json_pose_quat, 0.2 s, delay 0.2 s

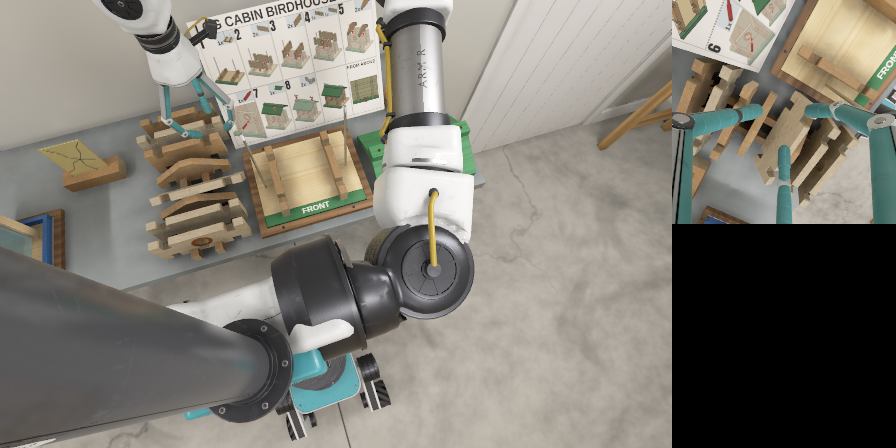R 477 19 212, 3 0 -100, -100 3 -3, 53, tips 0 -33 200, 28 16 200, -28 17 200. Base. Camera -38 -97 792, 35 -9 -93, -32 -95 -3
{"arm": {"position": [0.477, 0.019, 0.212], "rotation": [0.012, -0.695, 0.719, -0.011], "gripper": 0.053, "thumb": [0.000, -0.033, 0.200], "index": [0.028, 0.016, 0.200], "middle": [-0.028, 0.017, 0.200]}, "base": [0.000, 0.000, 0.000]}

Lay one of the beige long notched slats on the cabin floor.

{"arm": {"position": [0.465, 0.078, 0.197], "rotation": [0.037, -0.694, 0.718, -0.037], "gripper": 0.105, "thumb": [0.000, -0.062, 0.200], "index": [0.054, 0.031, 0.200], "middle": [-0.053, 0.031, 0.200]}}
